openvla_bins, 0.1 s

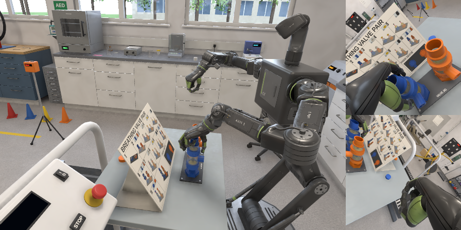R 118 -131 1325, -4 90 43, -87 18 -46, 0, tips 18 42 103, 22 52 105, 7 45 61, -10 43 55, -22 42 50. L 90 147 981, -1 91 42, 95 14 -27, 64, tips 15 -7 124, 24 -86 125, 6 -86 125, -10 -40 66, -22 -39 60. Base. Camera 692, 3 -90 -43

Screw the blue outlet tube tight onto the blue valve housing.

128 128 128 128 128 128 1 128 126 129 128 130 129 128 128 128 128 128 128 128 128 128 128 128 128 129 90 111 169 128 128 128 128 128 128 128 128 128 128 128 128 128 128 128 128 128 128
